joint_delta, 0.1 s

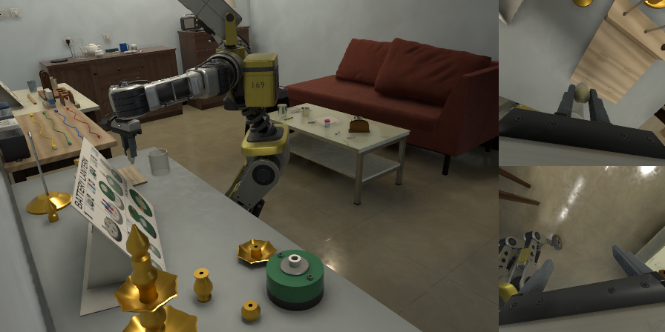R joints 143 11 93 110 42 64 72, 160 -554 275, 0 0 -100, 0 -100 0, 110. L joints 89 58 -98 120 -95 83 121, 378 224 120, 1 1 -100, 86 -52 1, 26. Torso joints 357. Base. Camera -257 1426 614, 16 -90 -41, -99 -15 -6

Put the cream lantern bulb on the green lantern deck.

L498523500551497504466474 B500500500
